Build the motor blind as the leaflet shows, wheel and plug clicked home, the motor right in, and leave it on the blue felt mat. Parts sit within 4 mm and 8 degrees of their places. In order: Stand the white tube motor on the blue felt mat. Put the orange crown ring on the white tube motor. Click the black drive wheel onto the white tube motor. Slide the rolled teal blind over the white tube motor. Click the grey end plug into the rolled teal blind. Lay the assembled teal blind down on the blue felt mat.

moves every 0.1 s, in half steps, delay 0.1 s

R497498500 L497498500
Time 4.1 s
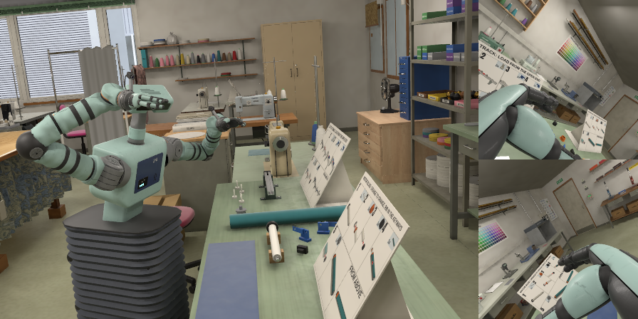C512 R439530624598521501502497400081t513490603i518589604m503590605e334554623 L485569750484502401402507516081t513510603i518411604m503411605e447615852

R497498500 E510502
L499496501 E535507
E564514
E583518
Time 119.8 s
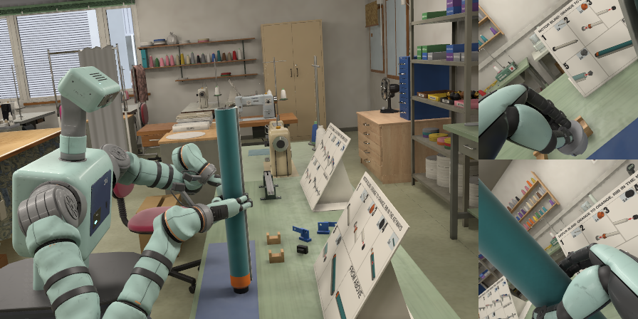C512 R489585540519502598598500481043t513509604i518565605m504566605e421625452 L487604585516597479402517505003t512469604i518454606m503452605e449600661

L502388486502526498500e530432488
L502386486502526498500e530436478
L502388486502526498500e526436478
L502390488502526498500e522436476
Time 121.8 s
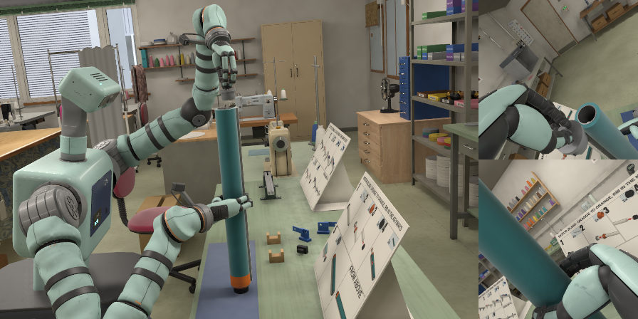C512 R489585540519502598598500481043t513509604i518565605m504566605e421625452 L489516551498598481456516588003t512469604i518454606m504452605e463538614

L496502452500516498500
L498500476
L498498496500502500500
hold
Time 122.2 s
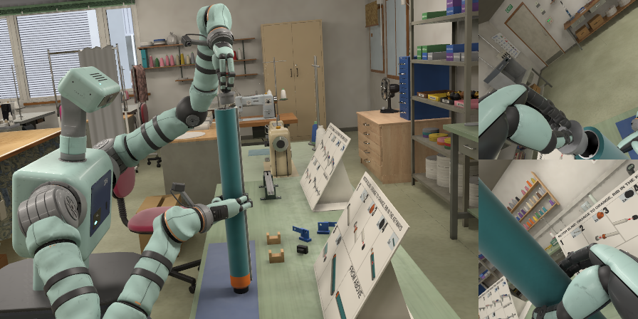C512 R489585539519502598598500481043t513509604i518565605m504566605e421625452 L489517540497599483467515593003t512469604i518454606m504452605e461536604

L498498506498500498500
L496498504
hold
hold
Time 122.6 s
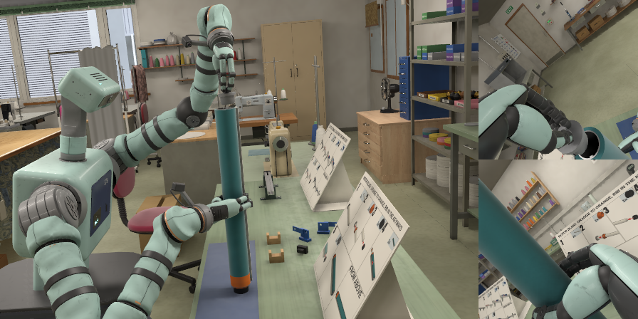C512 R489585540519502598598500481043t513509604i518565605m504566605e421625452 L489517540497598483468516593003t512469604i518454606m504452605e461537604

L496496502500494502500
L494496502500488504500t504485495i499510496m500507496
L492496502500488504500
L492498502500488504500
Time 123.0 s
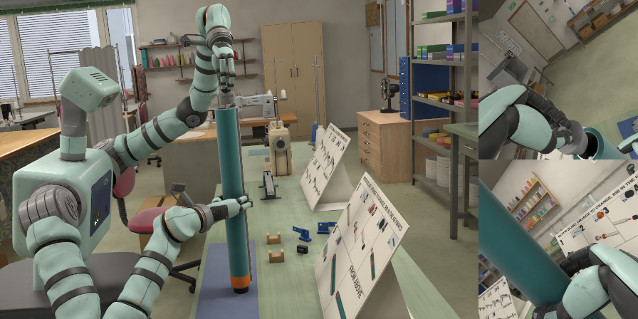C512 R489585540519502598598500481043t513509604i518565605m504566605e421625452 L489517540496598482463515592003t512469604i518454606m504452605e461536605

L494498502500486504500
L494498504500486504500
L494500504
L496504502t501485494m501505497
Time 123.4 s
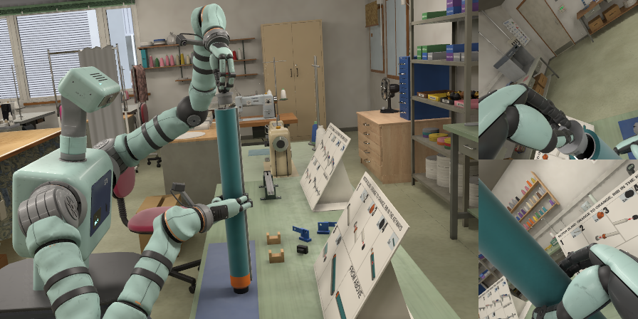C512 R489585540519502598598500481043t513509604i518565605m504566605e421625452 L488517540495598482453513587003t513469605i518454606m503453604e461536606

L498508502
L498508502
L496508502
L496508502
